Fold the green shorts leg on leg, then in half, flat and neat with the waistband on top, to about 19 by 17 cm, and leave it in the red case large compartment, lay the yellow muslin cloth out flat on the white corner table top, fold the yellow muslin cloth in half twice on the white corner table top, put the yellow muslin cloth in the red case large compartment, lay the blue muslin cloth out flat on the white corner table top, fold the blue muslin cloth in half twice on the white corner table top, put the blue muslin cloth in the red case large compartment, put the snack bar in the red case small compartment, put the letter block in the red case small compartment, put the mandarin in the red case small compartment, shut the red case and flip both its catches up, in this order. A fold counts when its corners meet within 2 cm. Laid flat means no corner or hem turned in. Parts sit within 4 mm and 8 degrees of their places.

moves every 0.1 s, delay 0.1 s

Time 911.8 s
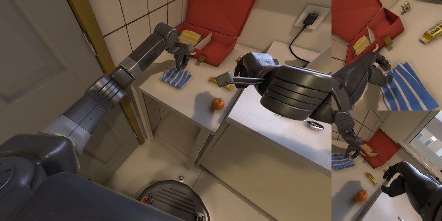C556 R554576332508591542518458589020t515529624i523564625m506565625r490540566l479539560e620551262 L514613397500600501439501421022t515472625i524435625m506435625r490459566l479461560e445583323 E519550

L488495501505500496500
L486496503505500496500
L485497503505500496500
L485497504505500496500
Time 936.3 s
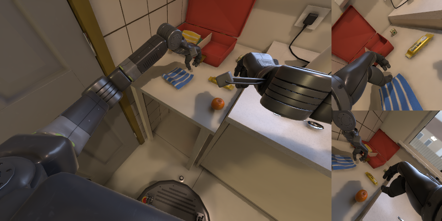C556 R554576332508591542518458589020t515529624i523564625m506565625r490540566l479539560e620551262 L527606391511599510425515436020t515471624i524435625m506436625r490460566l478461560e445583323 E519550

L493501511502496498500
L493502511502496498500
L492503511502496498500
L492503511502496499500
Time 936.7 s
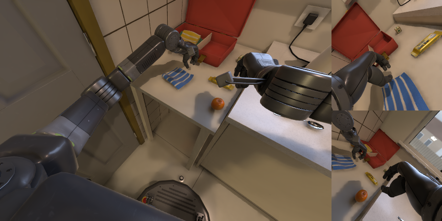C556 R554576332508591542518458589020t515529624i523564625m506565625r490540566l479539560e620551262 L524607395513598512428518433020t515471624i524435625m506436625r490460566l478461560e444584323 E519550

L492503511502496499500
L492503510502496498500
L491504510502496498500
L489506511502496498500
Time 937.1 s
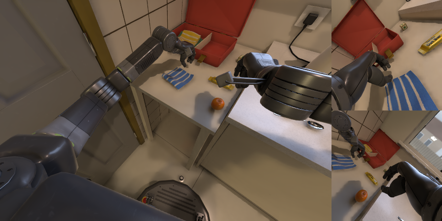C556 R554576332508591542518458589020t515529624i523564625m506565625r490540566l479539560e620551262 L521609400515598516433521429020t515471624i524435625m506436625r490460566l478461560e443585322 E519550

L490507509502497498500
L492507507502497498500
L495507504502497499500
L498508501
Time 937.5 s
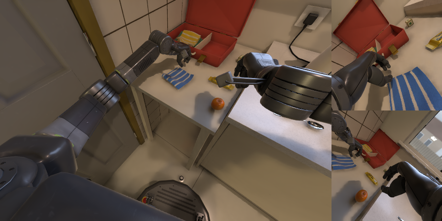C556 R554576332508591542518458589020t515529624i523564625m506565625r490540566l479539560e620551262 L517612404516597519437525427020t515471624i524435625m506436625r490460566l478461560e442587321 E519550

L499508499
L500506499
L500503500
L500501499
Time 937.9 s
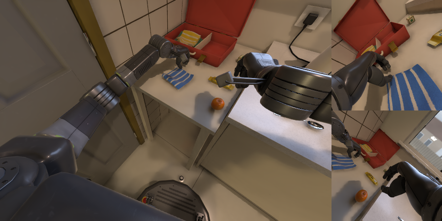C556 R554576332508591542518458589020t515529624i523564625m506565625r490540566l479539560e620551262 L517615404516597519437525426020t515471624i524435625m506436625r490460566l478461560e442588321 E519550

hold
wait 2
L500499500
L500500500
L500501500
